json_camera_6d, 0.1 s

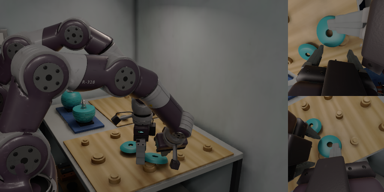R 70 193 1001, -16 50 85, 97 -8 23, 0. L -9 200 993, -2 94 34, -5 33 -94, 79. Base. Camera 579, 1 -94 -33
{"right": {"position": [0.070, 0.193, 1.001], "rotation": [-0.184, -0.861, 0.473, 0.970, -0.080, 0.231], "gripper": 0.000}, "left": {"position": [-0.009, 0.200, 0.993], "rotation": [0.998, 0.041, -0.043, -0.055, 0.334, -0.941], "gripper": 0.079}, "base": [0.000, 0.000, 0.000]}

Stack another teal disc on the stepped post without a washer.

{"right": {"position": [0.072, 0.191, 1.001], "rotation": [-0.160, -0.859, 0.487, 0.976, -0.063, 0.210], "gripper": 0.000}, "left": {"position": [-0.009, 0.197, 0.993], "rotation": [0.999, 0.026, -0.030, -0.037, 0.329, -0.944], "gripper": 0.088}, "base": [0.000, 0.000, 0.000]}
